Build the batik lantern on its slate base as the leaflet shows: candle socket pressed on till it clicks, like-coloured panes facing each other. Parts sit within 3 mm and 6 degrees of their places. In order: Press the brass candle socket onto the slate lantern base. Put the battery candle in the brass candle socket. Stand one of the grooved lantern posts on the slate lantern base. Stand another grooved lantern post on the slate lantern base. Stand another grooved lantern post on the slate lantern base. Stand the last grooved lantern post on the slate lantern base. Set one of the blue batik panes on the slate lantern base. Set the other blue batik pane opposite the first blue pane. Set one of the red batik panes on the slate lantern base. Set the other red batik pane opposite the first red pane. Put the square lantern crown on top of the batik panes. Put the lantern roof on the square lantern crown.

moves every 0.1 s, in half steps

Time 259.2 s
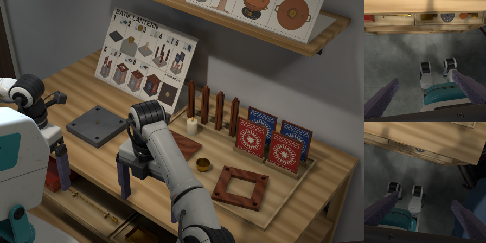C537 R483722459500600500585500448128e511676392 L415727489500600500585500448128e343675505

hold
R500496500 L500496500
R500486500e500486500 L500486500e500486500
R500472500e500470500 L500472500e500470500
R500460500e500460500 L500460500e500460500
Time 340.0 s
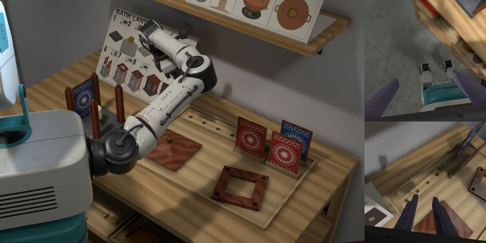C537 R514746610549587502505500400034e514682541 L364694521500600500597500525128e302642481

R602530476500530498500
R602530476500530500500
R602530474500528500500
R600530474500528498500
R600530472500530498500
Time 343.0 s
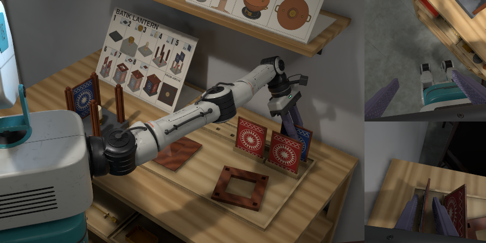C537 R600764570540587471442500419034e527698530 L364694521500600500597500525128e302642481

R500500502500500498466
hold
hold
hold
hold
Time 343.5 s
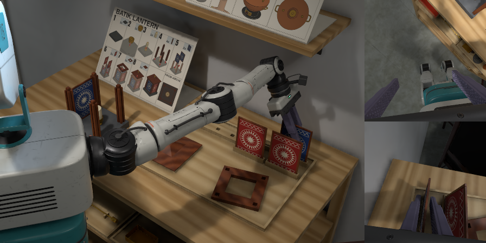C537 R600764570541586471442501419021e527698530 L364694521500600500597500525128e302642481

hold
hold
hold
R500490500
R500472500
R496460502
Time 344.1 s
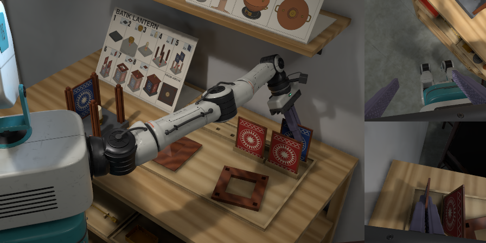C537 R600761570541586471442500419003e527697530 L364694521500600500597500524128e302642481

R492460506500498500500
R474468514500492500500
R448476528500486500500
R426482540500480500500
R410490548498476500500
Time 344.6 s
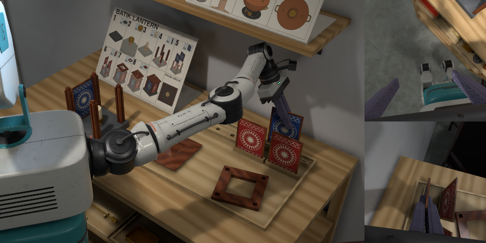C537 R589753577544586476451501413003e531694523 L364694521500600500597500524128e302642481

R404496550498474502500
R402498550500472502500
R400500548500472502500
R398502548500474502500
R398500546500474502500
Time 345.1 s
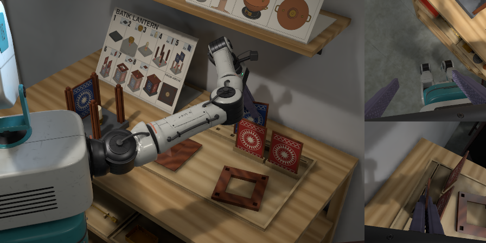C537 R563752590549586488474501403003e531693523 L364694521500600500597500524128e302642481

R396494540498472502500e486484518
R396486532498472502500e486480516
R396478526500472502500e486480518
R398468518500474502500
R402454512500474502500
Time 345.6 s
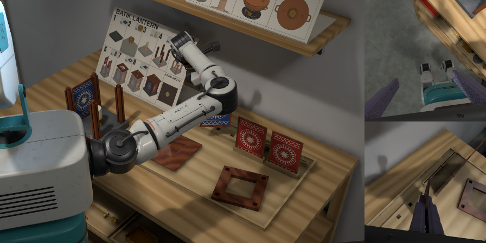C537 R535747599550586501500501400003e528688528 L364694521500600500597500524128e302642481

R406444506500472500500
R410436504498472500500
R414432506498474500500
R416430510498474502500
R416430512500474500500
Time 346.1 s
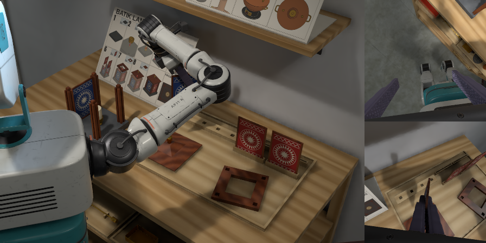C537 R510730601548586513526500403003e522681532 L364694521500600500597500525128e302642481

R412432514500472500500e464456520
R408438516500472500500e458452520
R406444516500474500500e452446518
R402454514500474500500e448450520
R396466514500472502500e448462522
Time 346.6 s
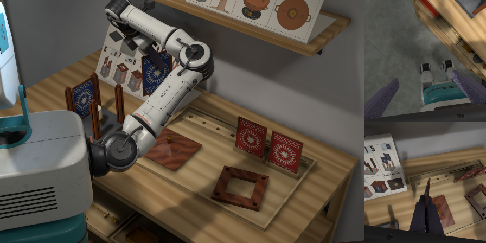C537 R485714605544586525550500413003e510668538 L364694521500600500597500524128e302642481

R392480516500472502500
R390492514500472500500
R390502514500472500500
R390510512500474502500
R402514510500476502500
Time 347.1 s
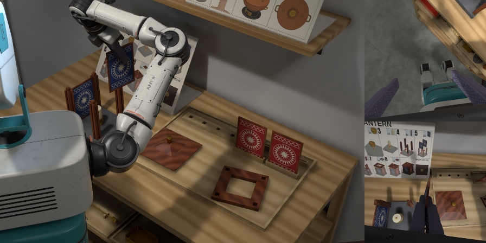C537 R455712609536587535570500429003e494663546 L364694521500600500597500525128e302642481

R424518508500480500500
R450520504502486500500
R476520502502492502500
R492516502e500500500
hold
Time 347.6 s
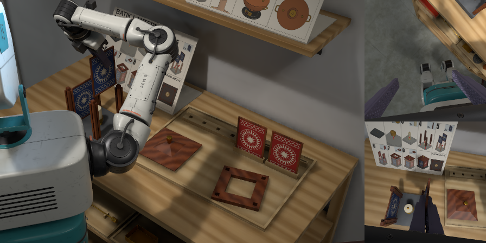C537 R442717610531586540578501437003e488664549 L364694521500600500597500524128e302642481

hold
hold
hold
hold
R502504502498500498500
R504508504
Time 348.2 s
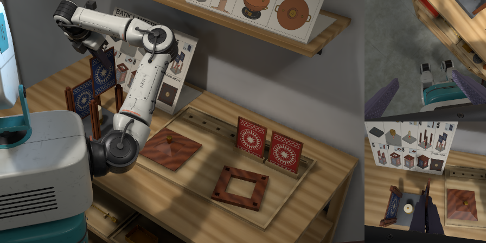C537 R443718610532587539578499437003e488664549 L364694521500600500597500525128e302642481

R502514504
R500520502
R500522500
R500522500
R500522500
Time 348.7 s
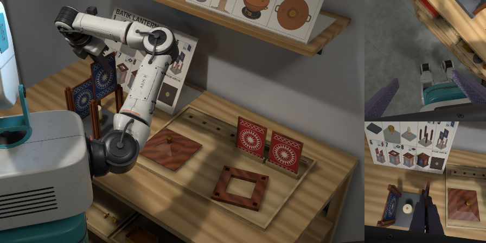C537 R443723611532586539578499437003e488666550 L364694521500600500597500525128e302642481

R500520500
R500512500
hold
hold
R500522500
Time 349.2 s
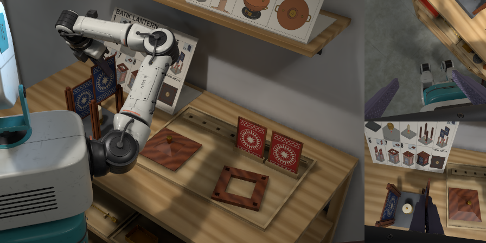C537 R443725611532586539578499437003e488667550 L364694521500600500597500525128e302642481

R500546500
R500562500
R500568500
R500570500
R500570500
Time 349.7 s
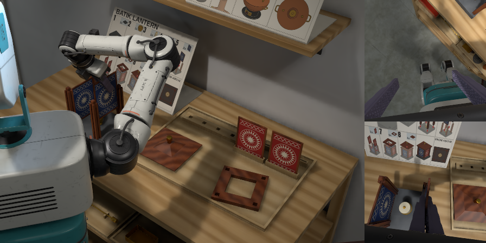C537 R443743611532586539578499437003e489673553 L364694521500600500597500524128e302642481

R500570500
R500566500e494522510
R500550500
R500534498
R500526498
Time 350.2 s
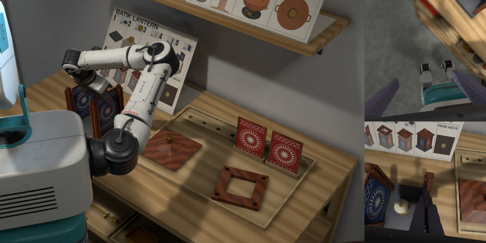C537 R443757611532586539578500437003e488679556 L364694521500600500597500524128e302642481

R500520500
R500512500
hold
hold
hold
R500502500500500500531
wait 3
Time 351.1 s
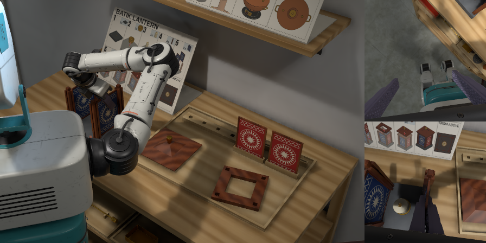C537 R443759611532586539578500437004e488680556 L364694521500600500597500524128e302642481

hold
hold
hold
hold
R500486500
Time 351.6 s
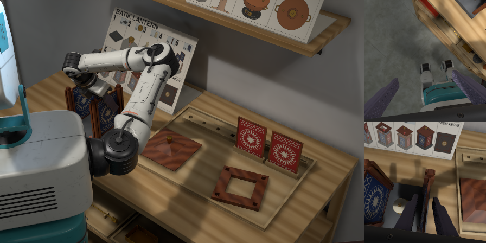C537 R443759611532586539578499437034e488680556 L364694521500600500597500525128e302642481

R500464500
R500440500498502500500
R502422498496508502500
R508414496494516506500
R518414492492524508500
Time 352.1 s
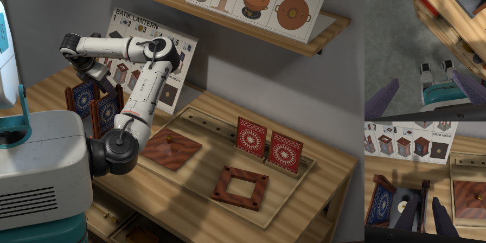C537 R443745610532588536575499434034e489674554 L364694521500600500597500525128e302642481

R532422490490530510500
R548438488490530512500
R564456488490530512500
R578472484490532512500e548496476
R586488484492532514500e556504472
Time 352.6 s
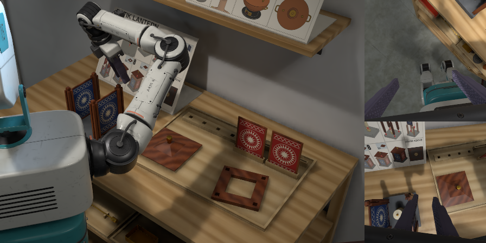C537 R458727607529594517552500415034e497670548 L364694521500600500597500524128e302642481

R588504482492532514500e562516470
R588518482492532514500e562524470
R586528484494534514500
R580538482494534516500
R574548482496532516500
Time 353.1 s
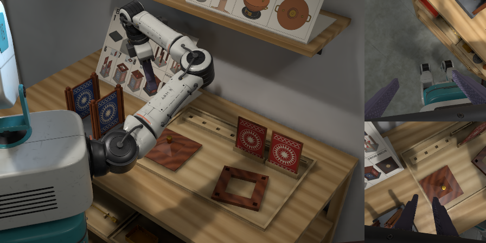C537 R481733602518598504523500403034e514677540 L364694521500600500597500524128e302642481

R568556484498532516500
R562562486498532516500
R560566486498534516500
R562566488500534516500
R564560488502532516500
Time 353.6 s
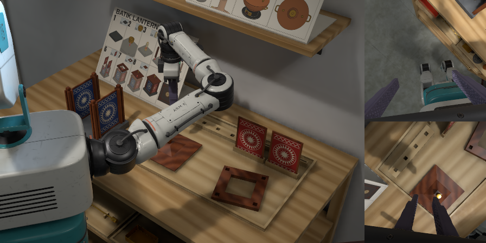C537 R499750598503600499492499400034e527689529 L364694521500600500597500525128e302642481

R570552490504532516500
R576544492504532516500
R580538492506532516500
R582532494508534516500
R584528494508534516500
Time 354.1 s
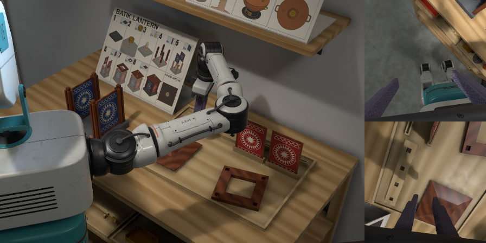C537 R520762595487599505462500408034e535697516 L364694521500600500597500525128e302642481

R582524496506530514500
R576520496506528512500
R560514494506522508500
R542508492506514504500
R522504494504508502500
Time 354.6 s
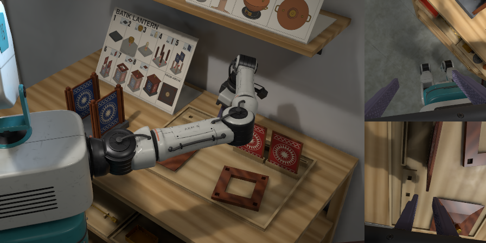C537 R538766593479597515442500419034e538700509 L364694521500600500597500525128e302642481

R508502498
hold
R500500500
hold
hold
hold
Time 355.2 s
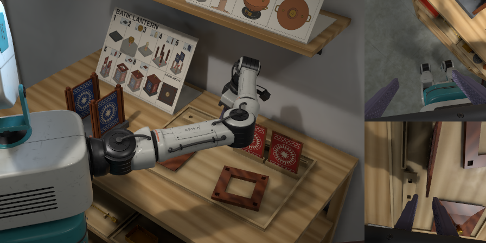C537 R539767593479597516441500420034e538701509 L364694521500600500597500524128e302642481

R518500488
R538500476498498500500
R556500464
R564500456
R560500456
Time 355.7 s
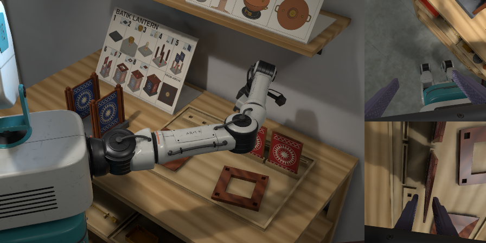C537 R551766584479597515441500419034e539702505 L364694521500600500597500524128e302642481

R552500462e502514480
R538500474
R526502482
R512500490
hold
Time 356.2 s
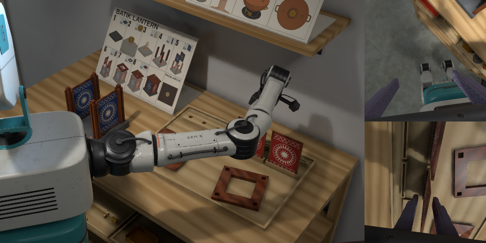C537 R559766579479597515441499419034e540704501 L364694521500600500597500525128e303643481

hold
hold
R500500502500500500466
hold
R500502500
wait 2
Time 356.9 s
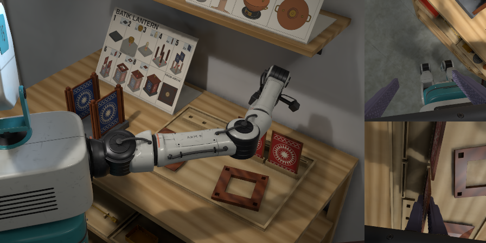C537 R559767579479597515441499419003e540704502 L364694521500600500597500524128e303643481

hold
hold
hold
R500488500
R500470500
R494464500
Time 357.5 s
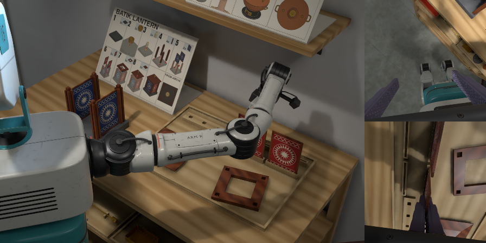C537 R559763579479597515441500419003e540704502 L364694521500600500597500525128e303643481

R486472502
R464482502
R434488504
R410492506500500500500e502514480
R396492508e500516486
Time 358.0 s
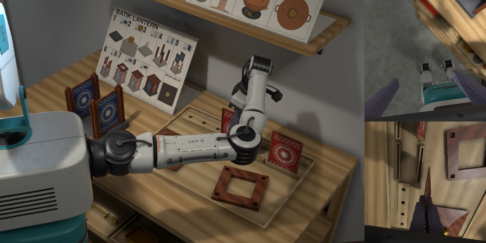C537 R545759580480597515441500419003e540705498 L364694521500600500597500525128e303643481

R392490510
R392488514500502502500
R392486516
R394478522
R400470528
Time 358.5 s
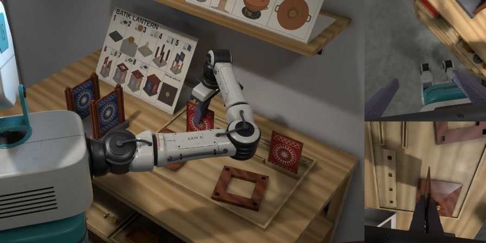C537 R514754585480597515440501420003e540704501 L364694521500600500597500525128e302642481

R404460534500500502500
R412450540500502502500
R424440546
R432434548
R434428548
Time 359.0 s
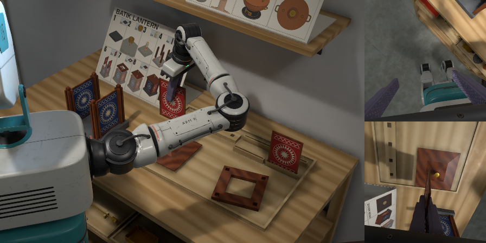C537 R492739597480597515439500420003e534694518 L364694521500600500597500525128e302642481

R436424546e460444558
R434424542500502500500e454442556
R430428540
R424434540502502500500
R420442542
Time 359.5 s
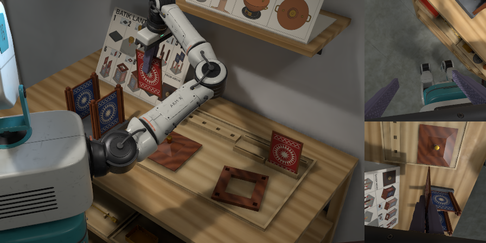C537 R475721607480597515438500421003e521680534 L364694521500600500597500524128e302642481

R414452542
R410468546
R408484550500502500500
R408500552
R410510554
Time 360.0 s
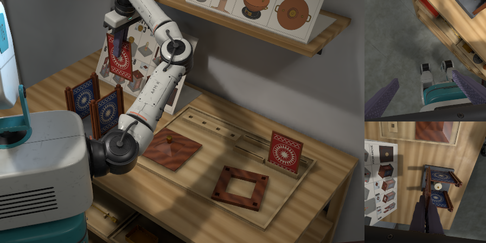C537 R448714622480597515438499422003e499672548 L364694521500600500597500524128e303642481

R422516550
R438520538
R460522526
R482522514502502502500
R496516504
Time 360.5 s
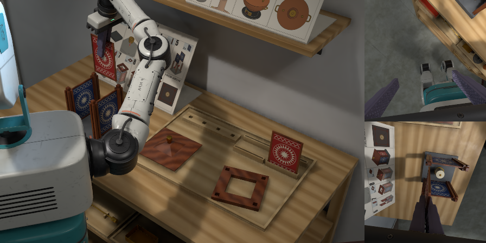C537 R436719629480597516437499422003e484674555 L364694521500600500597500524128e302642481

R500506500502500500500
R500502500
hold
hold
hold
R500504500
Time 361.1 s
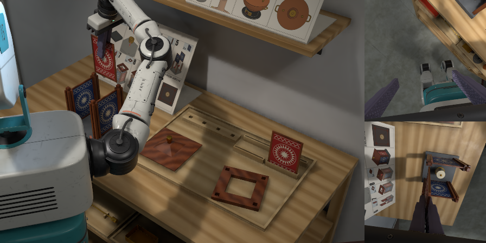C537 R436720629480597516437500422003e485674555 L364694521500600500597500525128e302642481

R500510502
R500516502
R500520502
R500522500
R500522500
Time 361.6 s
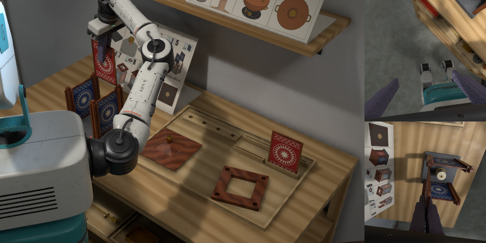C537 R436725630480597516437500422003e486676555 L364694521500600500597500525128e302642481

R502520500498502500500
R502518500
R500510500500500500500
hold
hold
hold
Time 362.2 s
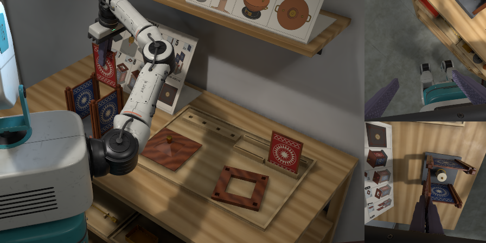C537 R436728630480597516437500423003e487677555 L364694521500600500597500525128e302642481

hold
R500522500e504500500
R500546500
R500562500
R500568500
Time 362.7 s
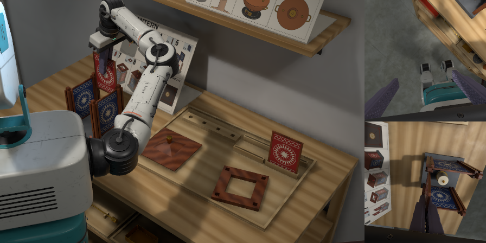C537 R436738630480597516437500422003e489680556 L364694521500600500597500524128e302642481

R500572500
R500572500
R500570500
R500564500
R500550500
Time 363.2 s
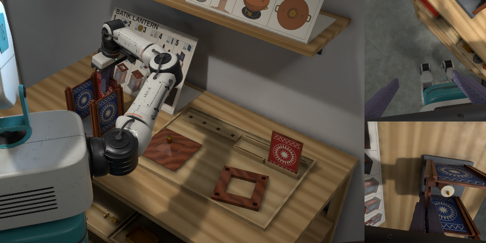C537 R436757630480597516437500423003e491688557 L364694521500600500597500524128e302642481

R500536500
R500524500
R500520498
R500512500
hold
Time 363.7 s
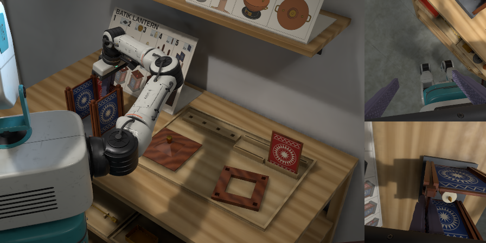C537 R436762629480597516437500422003e492691557 L364694521500600500597500525128e302642481

hold
R500502500500500498531
hold
hold
hold
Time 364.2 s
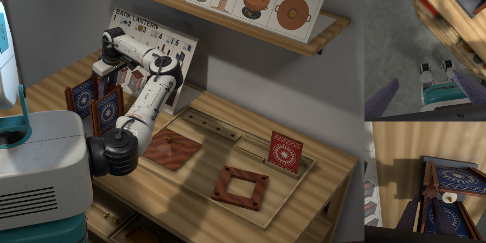C537 R436762629481597516437500422034e491691557 L364694521500600500597500525128e302642481

hold
hold
R500496500
R500476500
R500450500
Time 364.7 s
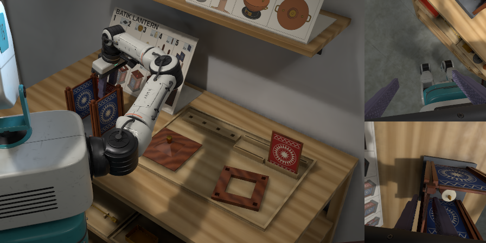C537 R436759630481597516437500422034e491690557 L364694521500600500597500525128e302642481

R500428500
R502420498
R514426490
R526436480
R546448466e548474472
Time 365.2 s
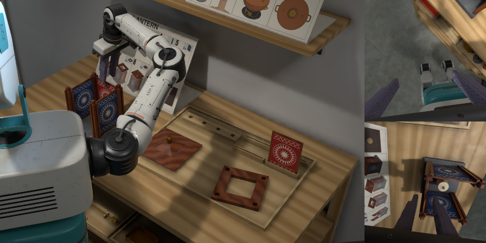C537 R439741627481597516437501422034e494682554 L364694521500600500597500524128e302642481

R564462456e564478462
R578478448e578496452
R588494444e584512446
R594506446e582520442
R594514448498498500500e574524440
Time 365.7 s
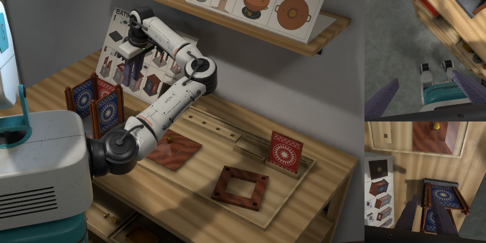C537 R460736614481597517437501423034e515682541 L364694521500600500597500524128e302642481

R596522454
R596528458498498500500
R596532460
R596536462
R596538466500498500500
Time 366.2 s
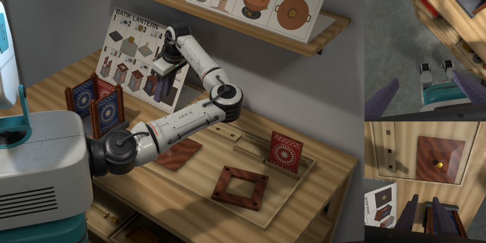C537 R489744601480597516438500422034e531692524 L364694521500600500597500525128e302642481

R596540466
R596538466
R596536466
R598532466498498498500
R598530466
